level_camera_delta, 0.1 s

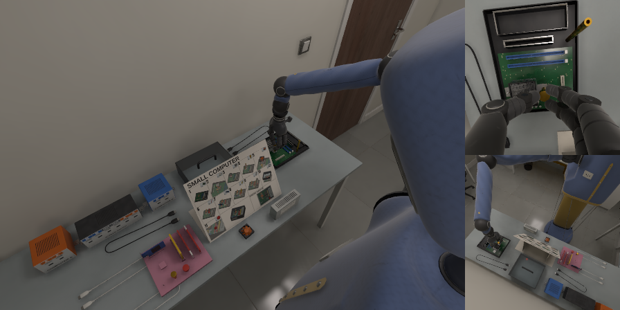R 208 986 969, 0 100 1, 46 0 -89, 9, tips 0 -16 176, 15 15 177, -15 16 177. Base. Camera 1065, -2 74 67, 100 3 0

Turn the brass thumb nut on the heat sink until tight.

R501500499500549500491t500506498i500496499m500496499 B500500500
